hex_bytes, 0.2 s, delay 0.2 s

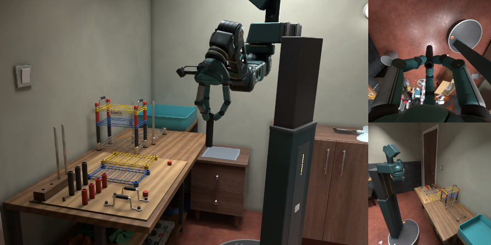R 80 202 896, 0 100 0, 71 0 70, 15, tips 0 -16 152, 13 8 152, -13 8 152. Base. Camera 603, 0 24 97, 100 -2 0

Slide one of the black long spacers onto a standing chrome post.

8048017FD800800800FF780080080080080080080080080097F7F16E4
